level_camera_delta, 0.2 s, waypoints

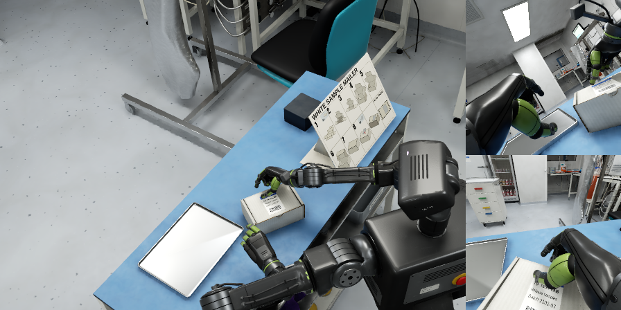R -61 1489 1203, -64 75 -15, -41 -17 90, 17, tips 14 24 124, 15 69 125, 7 43 75, -10 41 66, -21 39 59. L -88 1465 994, -34 61 72, 36 79 -50, 40, tips 15 -9 124, 15 -84 125, 7 -44 74, -10 -40 66, -21 -39 59. Base. Camera 1593, -8 73 68, 99 11 0

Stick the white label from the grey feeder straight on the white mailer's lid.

R500512503500500500499t500500500i500500500m500500500r500500500l500500500 L500500500500500500500t500500500i500500500m500500500r500500500l500500500 B500500500
